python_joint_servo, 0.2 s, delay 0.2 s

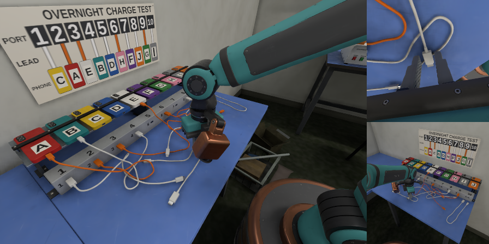R joints 20 -8 128 4 63 -134, 490 -138 26, -3 8 -100, -93 -38 0, 25. Camera 526 227 403, 4 -80 -59, -100 -4 -2
arm.servo_j([0.343, -0.136, 2.230, 0.073, 1.106, -2.334])
arm.gripper.move(0.025)

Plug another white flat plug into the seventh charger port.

arm.servo_j([0.340, -0.130, 2.243, 0.068, 1.087, -2.330])
